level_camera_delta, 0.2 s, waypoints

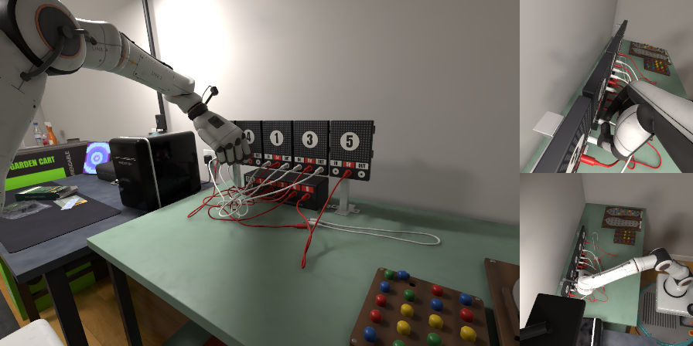R -86 197 811, 14 91 39, 77 15 -62, 0, tips 25 52 155, 26 78 157, 9 64 90, -14 61 80, -31 59 73. Base. Camera 1097, -2 28 96, 100 6 0

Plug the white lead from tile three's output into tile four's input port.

R501500502500500500501t502515493i503486492m500500500r500500500l500500499 B500500500
